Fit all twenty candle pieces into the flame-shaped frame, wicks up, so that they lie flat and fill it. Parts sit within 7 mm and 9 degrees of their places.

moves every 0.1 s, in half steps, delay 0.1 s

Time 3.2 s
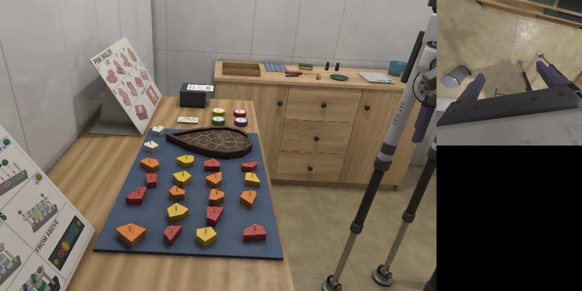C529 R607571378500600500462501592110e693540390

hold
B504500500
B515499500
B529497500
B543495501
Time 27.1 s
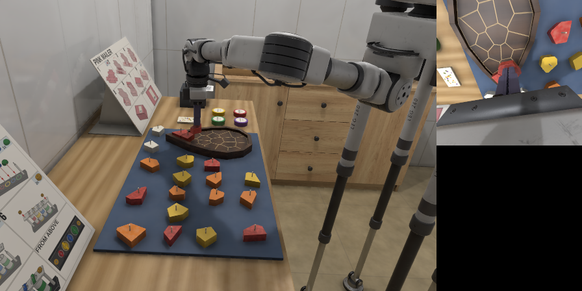C529 R487612490500600500512500401002e534539414

R498516502
R500510500
R500506500
hold
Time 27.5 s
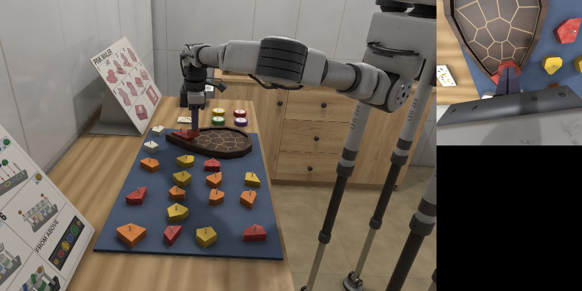C529 R486615491500600500515500401002e533541416

hold
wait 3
R502502502500502500500
R502506502
R502516502500502500500
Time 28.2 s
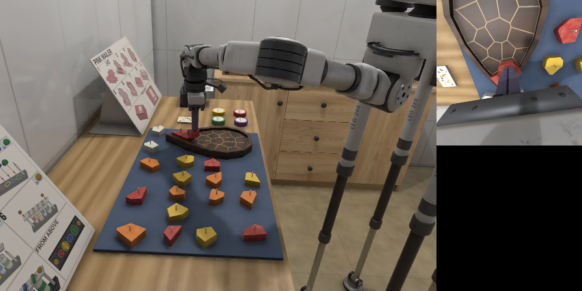C529 R486616491500600500514500401002e533541416

R500524500
R498524500
R496520498
R496514498
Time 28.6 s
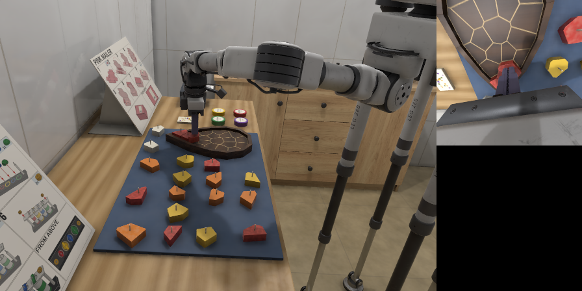C529 R485621491500600500513500401002e532543416

R498510500500500500511
hold
hold
hold
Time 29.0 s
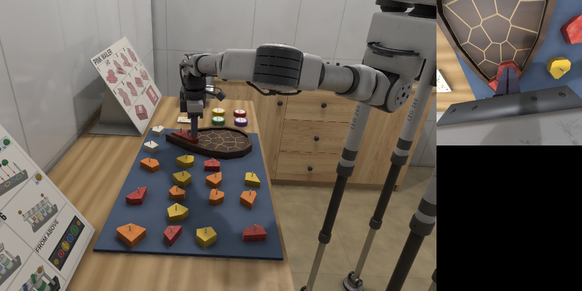C529 R485622491500600500513500401004e532545416

hold
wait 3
R500486500
R500472498
R500468492
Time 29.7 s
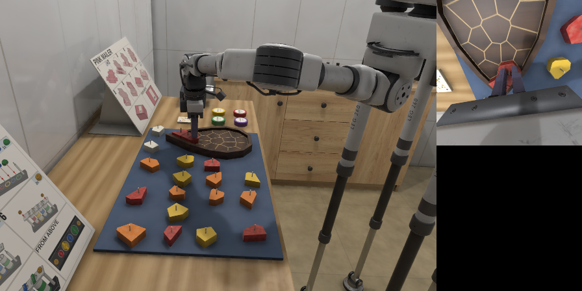C529 R485621491500600500513500401013e532544416

R499472480500500500507
R496480460
R498488438
R497496412
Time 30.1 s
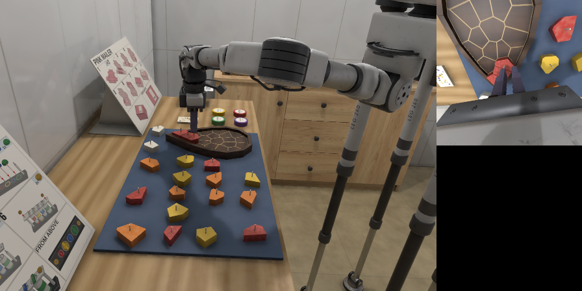C529 R485615486500600500513500401013e535541413

R496500392
R496500382
R496500382
R494500382
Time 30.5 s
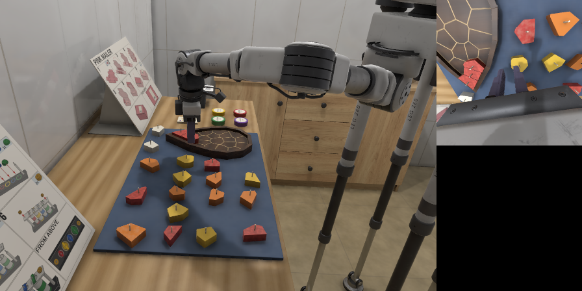C529 R484615465500600500513500401020e544540399

R494502382
R496500382
R496500382
R495500380
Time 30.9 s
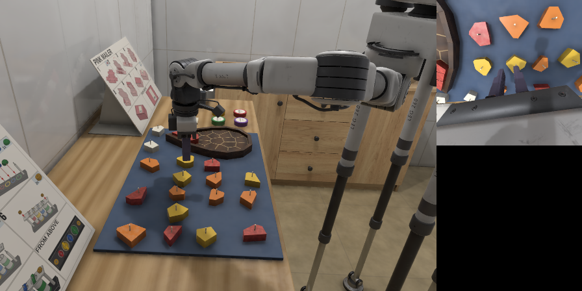C529 R483615439500600500513500401020e556541388

R496502382
R494500382
R494500382500500502500
R496506382
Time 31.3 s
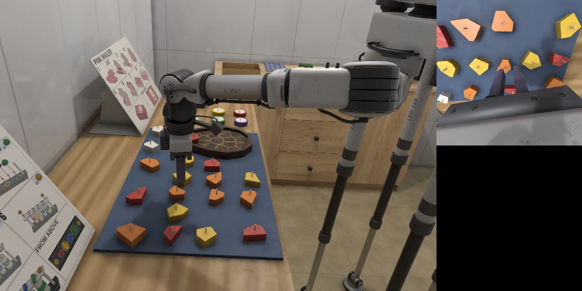C529 R482615413501600500513500401020e565543380

R496512384
R494518402
R495522426
R498524452498500500500
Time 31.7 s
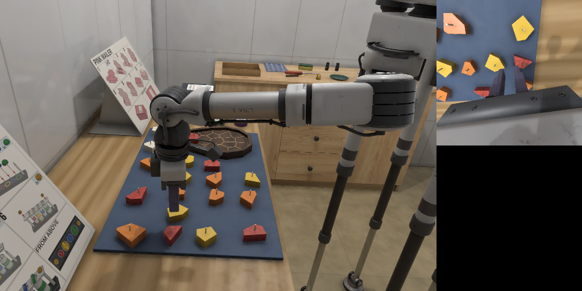C529 R481617389500600501513501401020e570547377

R499520472
R500514490
R500508498
hold
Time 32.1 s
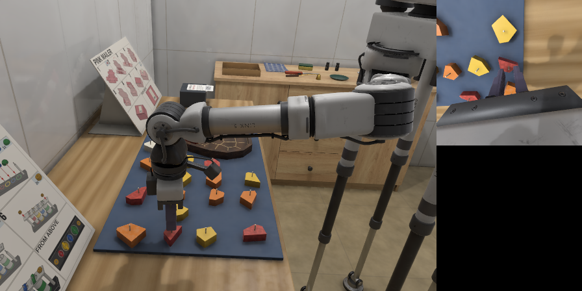C529 R481621382500600500513500401020e570550376

hold
hold
R498512500
R498522498
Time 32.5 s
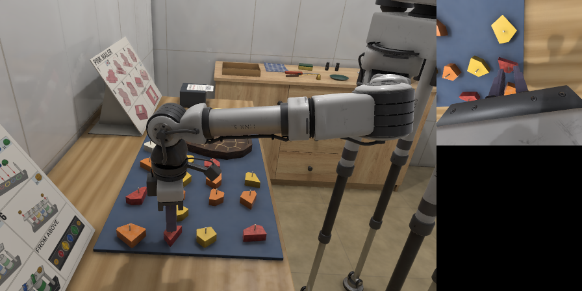C529 R481622382500600500513500401020e570550376

R500524498
R502516500
hold
R500502500
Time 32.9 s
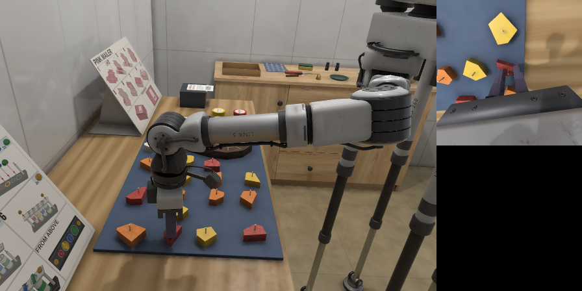C529 R481626382500600500513500401020e570552376

R500502500500500500480
hold
R500500500
hold
hold
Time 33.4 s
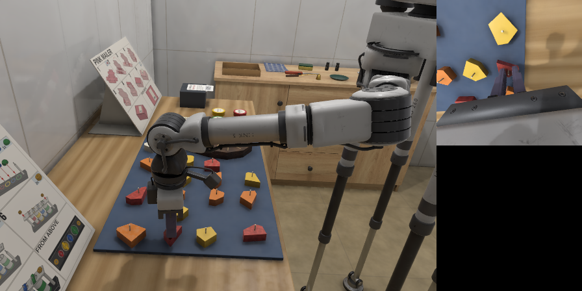C529 R481626382500600500513500401007e570552376

hold
hold
hold
R500484500
R500466502
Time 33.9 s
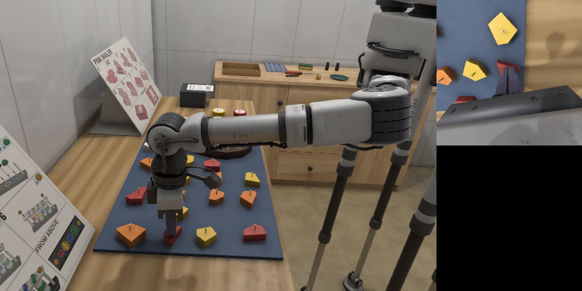C529 R481626382500600500513500401002e570552376

R500448508500504500500
R501438518500510500500
R504444542500520500500
R506458566500530500500
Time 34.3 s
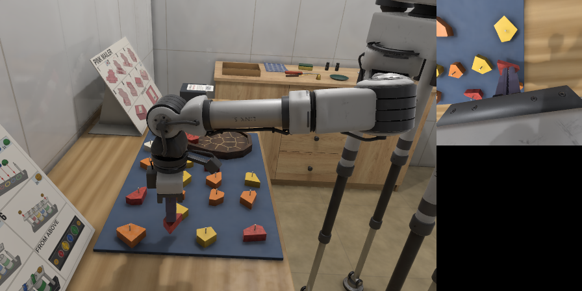C529 R481616384500600500510500400002e570547376

R508476594500542500500
R510488616500552500500
R511494626502556498500
R511498626502556498500
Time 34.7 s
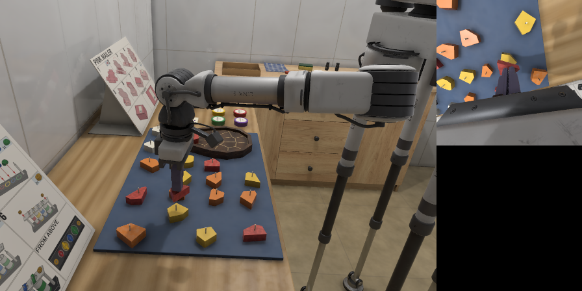C529 R482610403499600499480499402002e569543378

R511500628502556500500
R513500628500558500500e457508526
R513500626500558500500
R511500626502556500500
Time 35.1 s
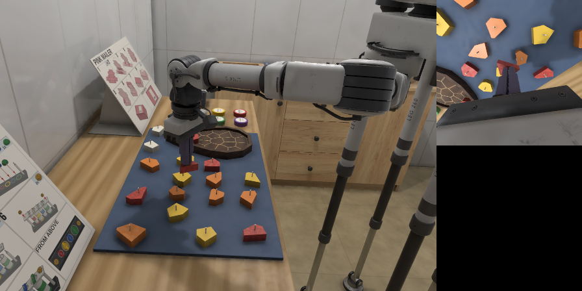C529 R485610430500600499441500419002e561543383

R511500626502556500500
R511500626500556500500
R511500626500556500500
R511500622502556500500
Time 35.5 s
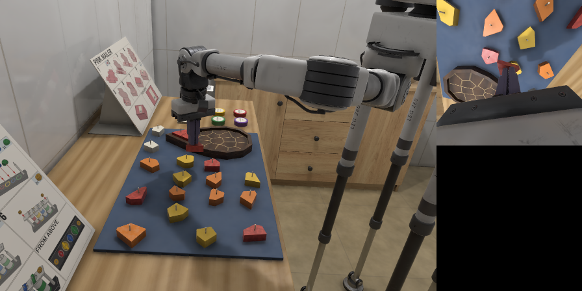C529 R487610458500600499413500451002e549544392

R510504602502548500500
R507510578500536500500
R504518550500522500500
R503522530502512500500
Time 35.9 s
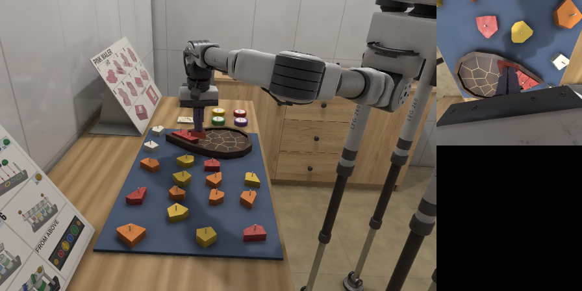C529 R489611480500600499401500485002e538546405

R500520512502506500500
R500514502
R500508500
R500504500
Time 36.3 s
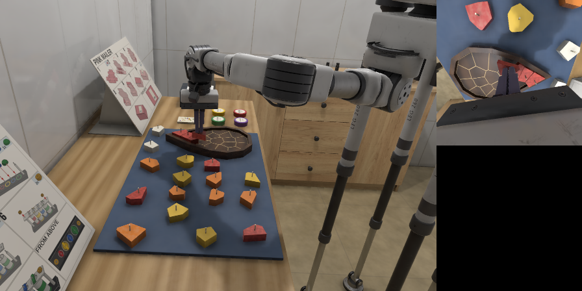C529 R489615484500600500400500491002e536548407

R500502500
hold
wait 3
R500504500
R500508500
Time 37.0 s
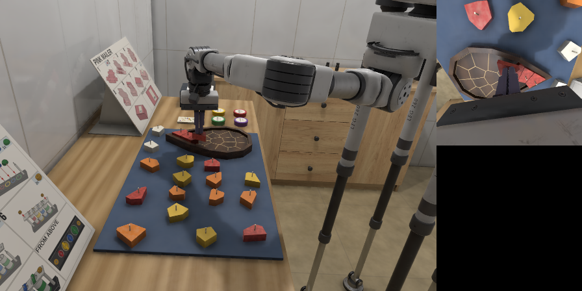C529 R489616484500600500400500491002e536548407

R502518500
R500524500
R498524500
R494520500
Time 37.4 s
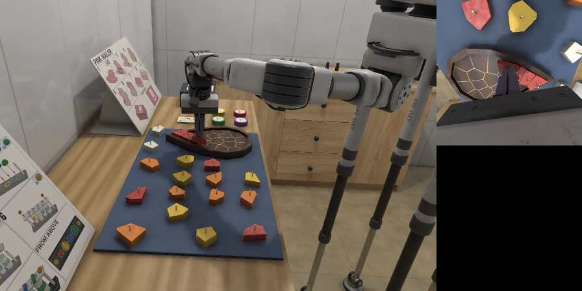C529 R490619484501600500400501491002e536550407

R496514500
R498508500500502502511
R500504500
R500502500500500500500
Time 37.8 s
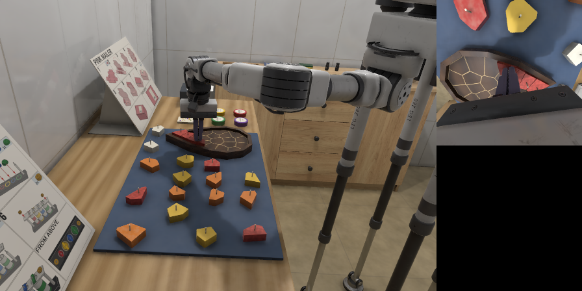C529 R489622484500600500400500491002e535552407

hold
hold
hold
R500484500
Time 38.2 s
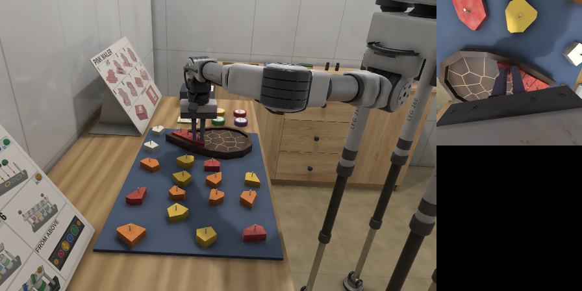C529 R489623484500600500400500491013e535552407

R500472498
R506468488500494500500
R513472473500488500508
R526484443500474500500
